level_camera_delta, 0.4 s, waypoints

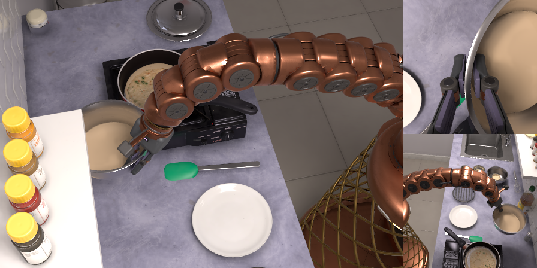R -139 1062 605, -41 89 -18, -77 -23 60, 7. Camera 1300, 1 84 54, 100 -1 0

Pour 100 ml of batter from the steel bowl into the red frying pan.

R509488528502502502493
